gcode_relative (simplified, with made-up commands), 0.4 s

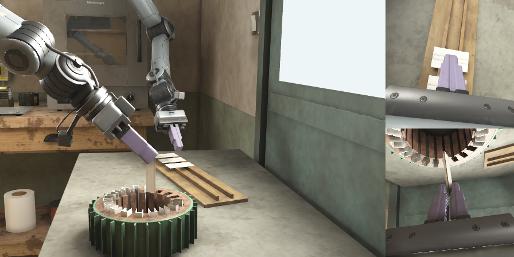R 453 -339 165, 62 35 -70, -53 85 -4, 10. L 340 115 76, 49 -51 -71, -73 -69 0, 0. Base. Camera 785 -1033 353, -32 93 -18, 94 33 1

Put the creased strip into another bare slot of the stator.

T1 G91 G1 X1.7 Y-6.1 Z-3.2 A1.7 B1.3 C-1.8 S8.3
